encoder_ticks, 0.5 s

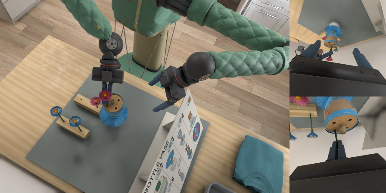R joints 131 2 -120 109 60 -44 102, 716 275 1086, 68 37 -63, -48 88 1, 4. L joints 136 86 -117 124 109 -70 -11, 613 421 1128, 38 -43 -82, 76 65 0, 100. Torso joints 586. Base. Camera 976 545 1807, -44 -20 -88, -55 83 9
3542,2074,681,3291,2729,1545,3209,4,3601,3030,718,3463,3290,1254,1927,100,586,0,0,2048

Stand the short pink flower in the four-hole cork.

3531,2072,678,3294,2710,1539,3222,0,3600,3030,717,3464,3289,1254,1927,100,587,0,0,2048
